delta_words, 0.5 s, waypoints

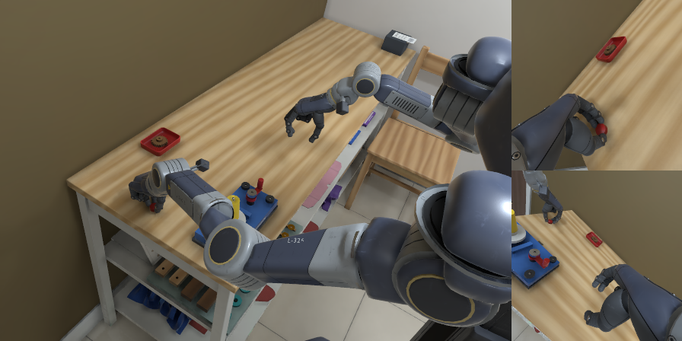R 228 646 892, 0 100 0, -93 0 37, 45, tips 15 17 124, 24 77 125, 6 77 125, -10 40 66, -22 39 59. L -153 803 719, 0 100 0, 63 0 -78, 16, tips 15 -29 125, 24 -60 126, 6 -60 125, -10 -40 63, -21 -39 57. Base. Camera 820, 10 66 74, 99 -15 0

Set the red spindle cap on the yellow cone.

R right 0t500500500i500501500m500500500r500500500l500500500 L right 47 up 64 near 14 cw 2 close 15t501486496i498507497m500506498r500500495l500500496 B500500500
